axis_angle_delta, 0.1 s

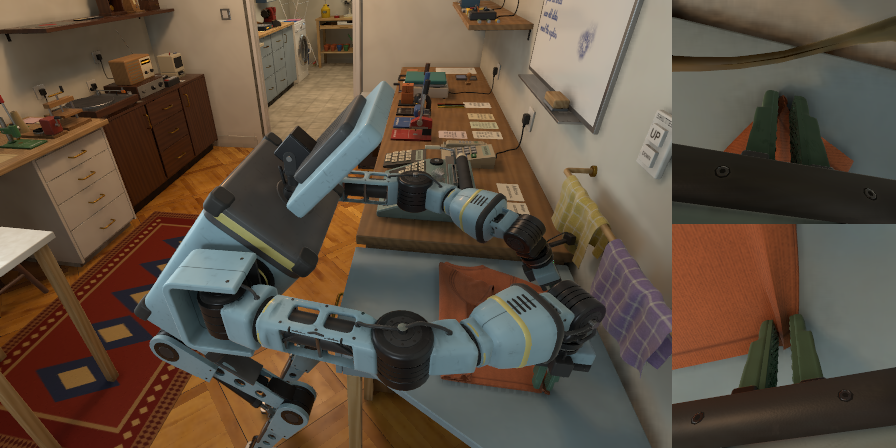R 714 -188 754, 0 0 -100, 100 0 0, 12. L 814 83 758, 58 0 -82, -1 -100 0, 12. Base. Camera 424 -732 1459, -18 82 -55, 98 19 -4

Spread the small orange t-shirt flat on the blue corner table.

right position: -0.2 0.0 -0.3; rotation: 0.22 0.94 0.27 0.1; gripper: 0.9
left position: 0.0 0.1 -0.4; rotation: 0.00 1.00 0.00 0.5; gripper: 0.9
base: 0.0 0.0 0.0
